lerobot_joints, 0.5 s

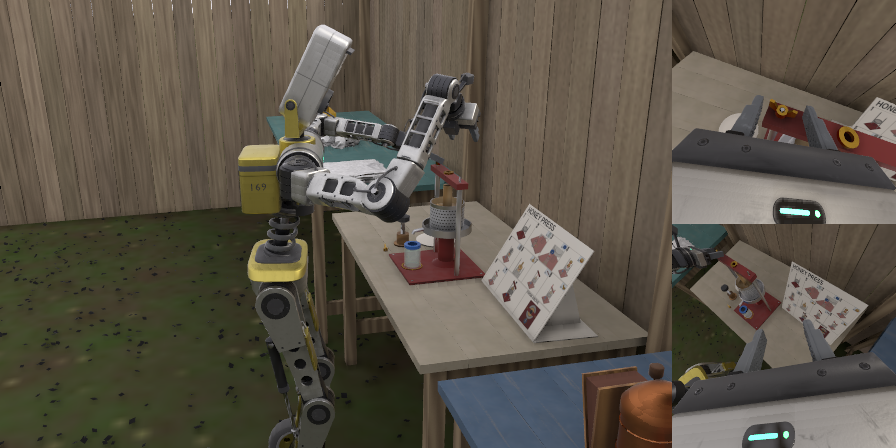R joints 88 47 -36 93 -78 95 -9, 477 -188 583, 38 65 -66, 87 -50 0, 52. L joints 93 88 -96 122 -148 56 73, 503 436 368, 83 28 -49, 33 -94 1, 56. Torso joints 471. Base. Camera 152 -1862 946, 0 94 -33, 100 -1 -3
{"right_j1.pos": 88.2, "right_j2.pos": 47.5, "right_j3.pos": -36.5, "right_j4.pos": 92.5, "right_j5.pos": -77.6, "right_j6.pos": 94.6, "right_j7.pos": -9.1, "right_grip.pos": 47, "left_j1.pos": 92.6, "left_j2.pos": 88.1, "left_j3.pos": -95.6, "left_j4.pos": 121.6, "left_j5.pos": -147.9, "left_j6.pos": 56.4, "left_j7.pos": 72.9, "left_grip.pos": 51, "t1.pos": 470.8, "forward.pos": 0.0, "left.pos": 0.0, "turn_left.pos": 0.0}

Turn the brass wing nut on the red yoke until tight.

{"right_j1.pos": 88.2, "right_j2.pos": 47.4, "right_j3.pos": -36.5, "right_j4.pos": 92.5, "right_j5.pos": -77.6, "right_j6.pos": 94.6, "right_j7.pos": -9.1, "right_grip.pos": 47, "left_j1.pos": 98.3, "left_j2.pos": 84.1, "left_j3.pos": -88.2, "left_j4.pos": 111.7, "left_j5.pos": -115.4, "left_j6.pos": 68.2, "left_j7.pos": 46.0, "left_grip.pos": 54, "t1.pos": 470.8, "forward.pos": -0.1, "left.pos": 0.0, "turn_left.pos": 0.0}
